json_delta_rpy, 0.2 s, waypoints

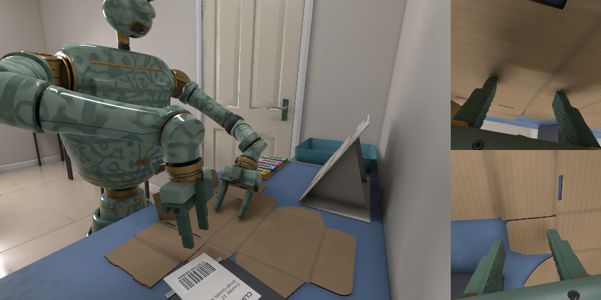R 573 -175 58, 11 8 -99, -20 98 6, 50. L 537 1 18, 4 -66 -75, 100 5 0, 66. Base. Camera 841 -467 328, -55 80 -24, 82 57 2

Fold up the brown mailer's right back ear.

{"right": {"position": {"x": 14.9, "y": -10.5, "z": -24.7}, "rotation": {"roll": 2.6, "pitch": -3.3, "yaw": -7.8}}, "left": {"position": {"x": -0.9, "y": -0.5, "z": -12.1}, "rotation": {"roll": 0.9, "pitch": -0.1, "yaw": -0.1}}, "base": {"forward": 0.0, "left": 0.1, "turn_left": 0.0}}
